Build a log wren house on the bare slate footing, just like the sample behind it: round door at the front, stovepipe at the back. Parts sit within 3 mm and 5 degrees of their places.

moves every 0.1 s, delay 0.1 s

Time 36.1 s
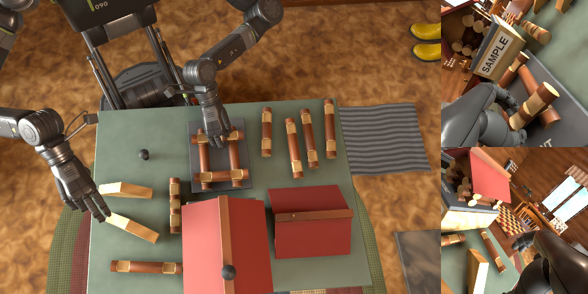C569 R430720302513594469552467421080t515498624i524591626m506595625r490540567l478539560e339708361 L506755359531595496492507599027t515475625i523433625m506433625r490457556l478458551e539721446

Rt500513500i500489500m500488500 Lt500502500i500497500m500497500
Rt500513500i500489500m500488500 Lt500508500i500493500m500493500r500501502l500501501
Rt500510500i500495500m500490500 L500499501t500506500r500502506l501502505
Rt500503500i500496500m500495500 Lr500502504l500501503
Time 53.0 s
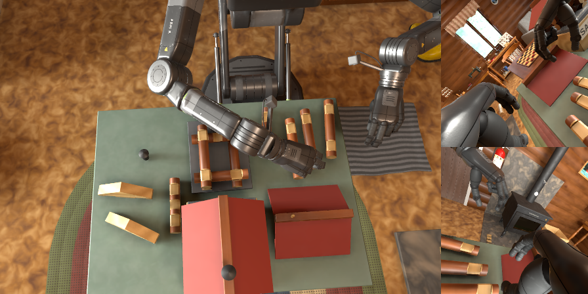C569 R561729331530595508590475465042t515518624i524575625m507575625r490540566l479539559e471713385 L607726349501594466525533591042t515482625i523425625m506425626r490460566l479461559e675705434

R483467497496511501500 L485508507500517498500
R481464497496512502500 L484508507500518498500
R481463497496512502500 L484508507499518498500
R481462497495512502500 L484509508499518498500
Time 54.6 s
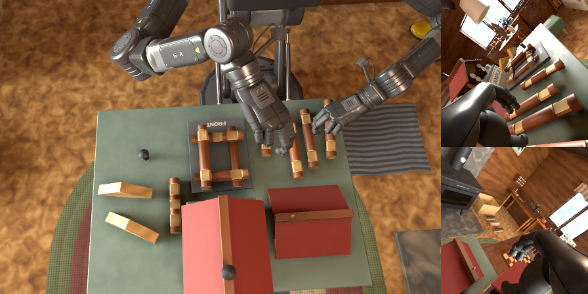C569 R532671324512594469554468422042t515518624i524575625m507575625r490540566l479539559e456681383 L582742360480594474594526522042t515482625i523425625m506425626r490460566l479461559e672706428

R496492500499503501500 L491510504500511499500
L494509503500507499500
L497506502
hold
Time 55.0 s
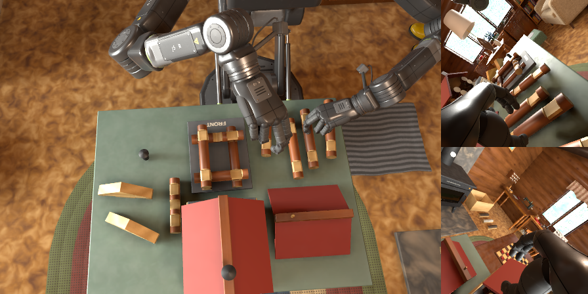C569 R530667323509594467550467420042t515518624i524575625m507575625r490540566l479539559e456678382 L578747362477595478597525506042t515482625i523425625m506425626r490460566l479461559e668709424

hold
hold
R499499501 Lt500496499i500501500m500501500
Lt501491498i500503499m500504499r500500499l500500499
L499503500t500496500i500501500m500501500r499500500l500500501
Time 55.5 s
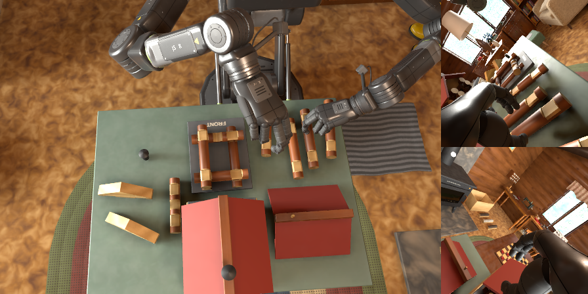C569 R530668323509594467550467420042t515518624i524575625m507575625r490540566l479539559e456678382 L577747362477595478597524506040t515481624i523425625m506425625r490460566l479461559e668709424

L497509498t500493499i500503500m500503499r500500499l500500499
L495515497t499503501i500500501m500500501r500500501l500500501e495504496
L495517497
L496516497m500499500
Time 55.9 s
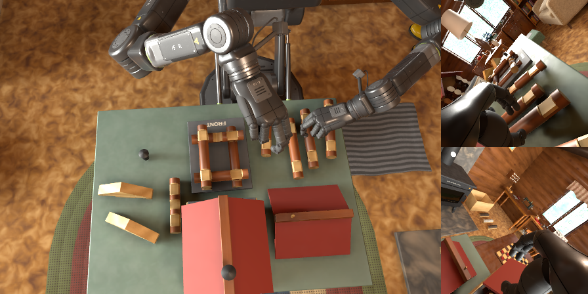C569 R530667323509594467550467420042t515518624i524575625m507575625r490540566l479539559e456678382 L576752361477595478597524506033t515476624i523427626m506427625r490460566l479461559e667710423

L497514498t500502500
L498508498
L499503500
hold
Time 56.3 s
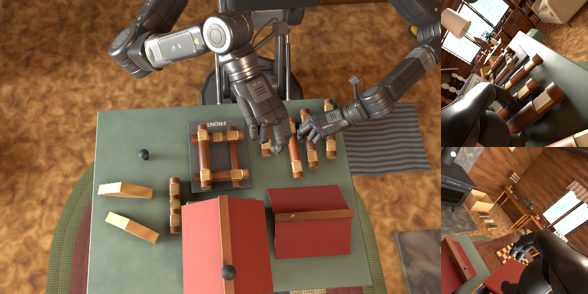C569 R530668323509594467550467420042t515518624i524575625m507575625r490540566l479539559e456678382 L575757359477595478597524506037t515479624i523427626m506427625r490460566l478461560e665713422

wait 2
Lt500495500i500507499m500504500
hold
Lt500495500i500506500m500504500
Lt500495500i500504500m500504500
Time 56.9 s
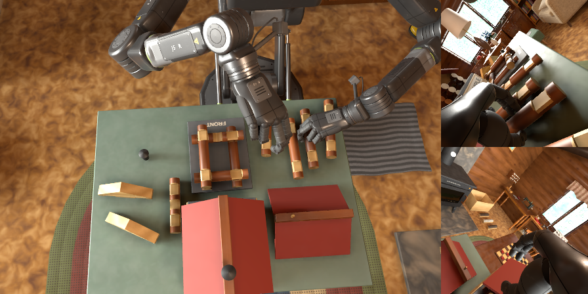C569 R530668323509594467550467420042t515518624i524575625m507575625r490540566l479539559e456678382 L575757360478595478597524506030t515476624i523432625m506430625r490460566l478461560e665713422

Lt500501500i500499500m500504500
Lt500501500m500504501
Lm500505501
Lt501491498i500505499m500502499r500500499l500500499
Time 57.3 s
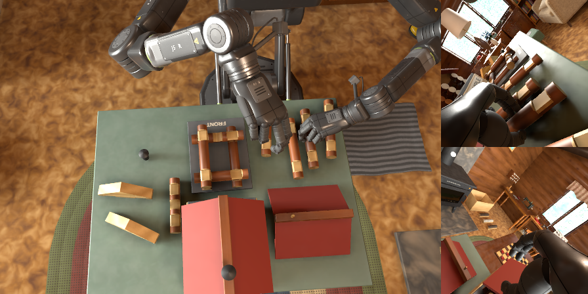C569 R530668323509594467550467420042t515518624i524575625m507575625r490540566l479539559e456678382 L575757360478595478597524506028t515476625i523432625m506433625r490460566l478461560e665713422

Lt502484496i499508498m500505497r500500497l501500497
Lt502479494i499510498m499507496
L500494501m499508496r500500497
L500484502r500500497l501500497
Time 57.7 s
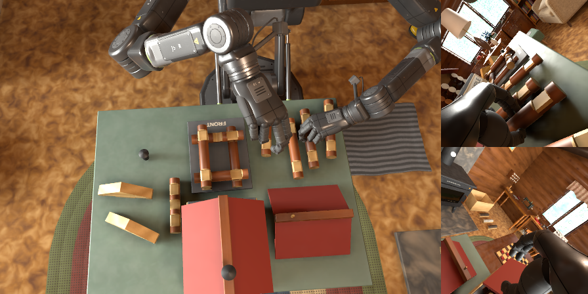C569 R530668323509594467550467420042t515518624i524575625m507575625r490540566l479539559e456678382 L575757360478595478597524506024t515473624i523434625m506434625r490460564l479461557e665713422

L494475500i499510497
L483472497r500500497
L469476494r500500497l500500498
R499499501 L458484491
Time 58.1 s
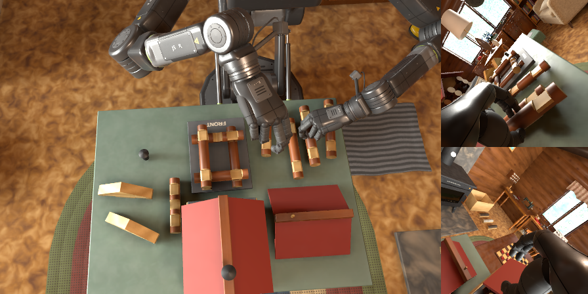C569 R530667323509594467550467420042t515518624i524575625m507575625r490540566l479539559e456678382 L572749359477595478597524506023t515473624i524434625m506435625r490460561l479461555e664711420

L451490488m500507498r500499497l500499498
L450493488499499500500e466503467
L450494489e464501469
L451493488499499501500r499499499l500499499
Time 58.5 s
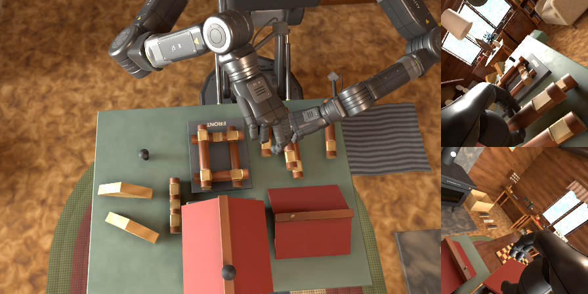C569 R530668323509594467550467420042t515518624i524575625m507575625r490540566l479539559e456678382 L553745354478595478597524506023t515473624i524434625m506434625r490460558l479460552e652712406

L451493488
L451495489
L453496489500499500500r500498499l500499499
L457497490
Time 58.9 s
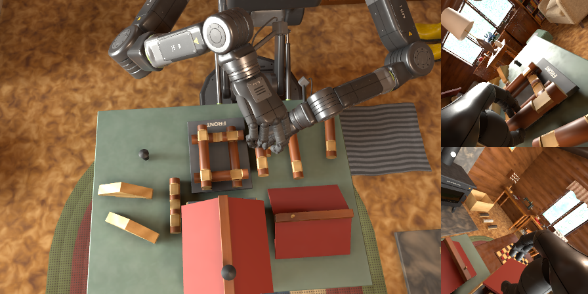C569 R530667323509594467550467420042t515518624i524575625m507575625r490540566l479539559e456678382 L532743349477595478597525507023t515473624i524434625m506434625r490459557l478459552e634712395

L466500492499499501500
L479506495
L490507498
L497503500
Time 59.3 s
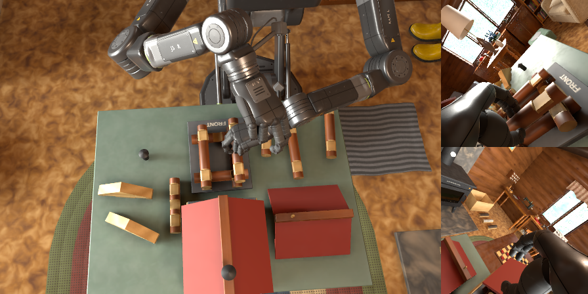C569 R530668323509594467550467420042t515518624i524575625m507575625r490540566l479539559e456678382 L517743345477595477597525508023t515473624i524434625m506434625r490457556l478458551e620713391

hold
hold
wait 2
L502499501
hold
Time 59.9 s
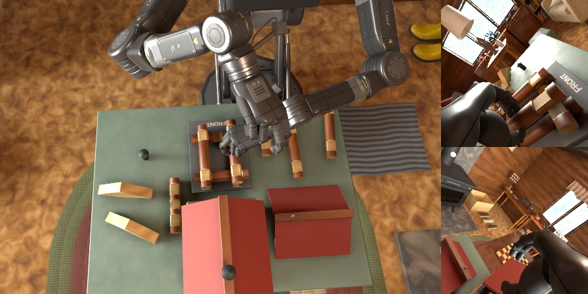C569 R530667323510594467550467420042t515518624i524575625m507575625r490540566l479539559e456678382 L516745345477595477596525508023t515473624i524434625m506434625r490457556l478458551e619713391

L502498501
hold
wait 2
L501500501
L501502502501500501500
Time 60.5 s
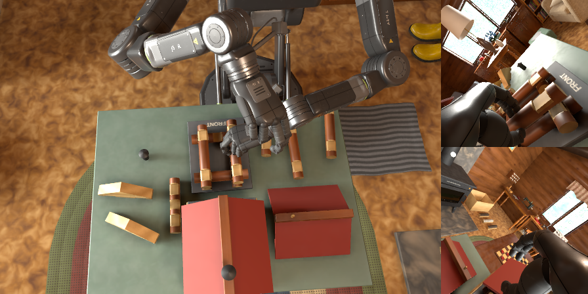C569 R530668323509594467550467420042t515518624i524575625m507575625r490540566l479539559e456678382 L517744345477595477596525508023t515473624i524434625m506434625r490457556l478458551e620713391

L501504502502500501500
L501505501501500501500
L500505501
L501505501
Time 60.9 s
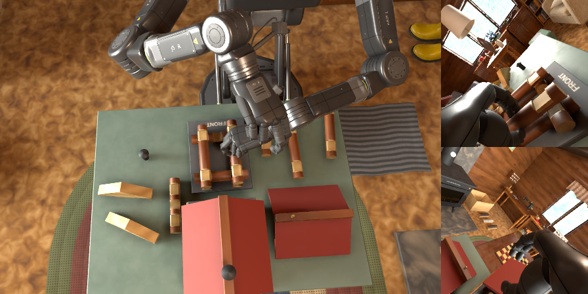C569 R530668323509594467550467420042t515518624i524575625m507575625r490540566l479539559e456678382 L517746345476595479596526508023t515473624i524434625m506434625r490457556l478458551e620715391

L501505501
L501505501t501482495i499510497m500507498
L501504501
L500503501
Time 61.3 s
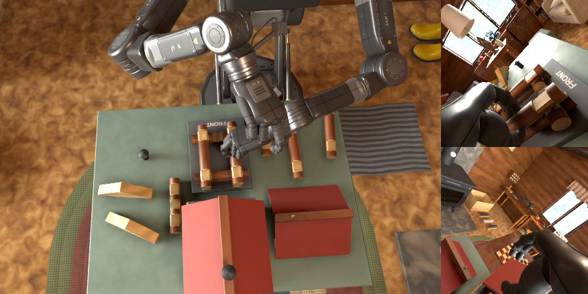C569 R530668323509594467550467420042t515518624i524575625m507575625r490540566l479539559e456678382 L517749345476595479596526508023t514473624i524434625m506434625r490457556l478458551e620716392

hold
hold
hold
Lt501489497i499506498m500504498
Lt500498500i500501500m500501500
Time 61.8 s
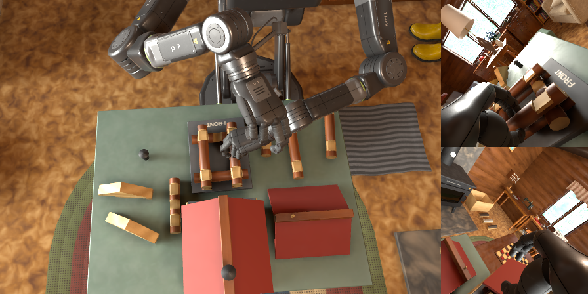C569 R530667323509594467550467420042t515518624i524575625m507575625r490540566l479539559e456678382 L517750345476595478596526508023t514473624i524434625m506434625r490457556l478458551e619717392

Lt500501500i500499500m500499500
Lt500501500i500499500m500499500
Lt500502500i500498500m500498500
Lt500502500i500497500m500497500
Lt500508500i500492500m500491500r500501502l500501502
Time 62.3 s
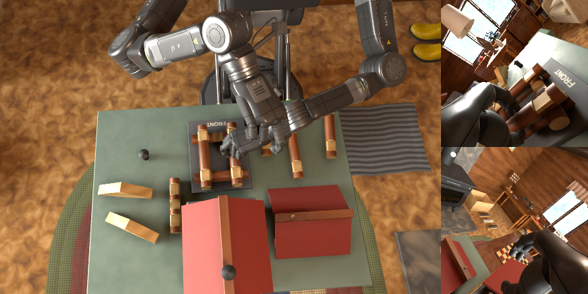C569 R530668323509594467550467420042t515518624i524575625m507575625r490540566l479539559e456678382 L517750345476595478596526508027t514475624i524432625m507432625r490457556l478458551e619717392

Lt501506500i500494500m500493500r500501504l500501503
Ll501502506
Lr500501506l500501504
L501495501l500500503
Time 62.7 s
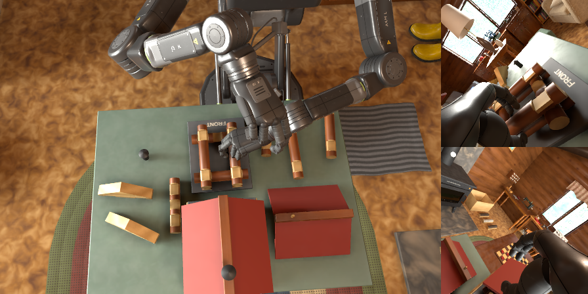C569 R530668323510594467550467420042t515518624i524575625m507575625r490540566l479539559e456678382 L517750345476595479596526508041t515481624i524425625m507425626r490458559l478459554e619717392

L502485502r500501505l500500502e503491496
L502473503r500501503
L502462503r500500502
L502456503r500500501l500500501
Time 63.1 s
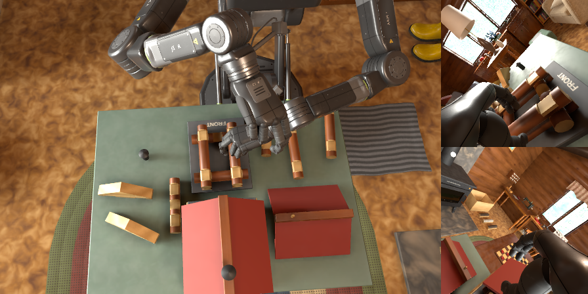C569 R530667323510594467550467420042t515518624i524575625m507575625r490540566l479539559e456678382 L517745345476595478596526508041t515482624i524425625m507425626r490460565l478460558e621713391

L502454502
L501457501
L500467501l501501501
L500479501
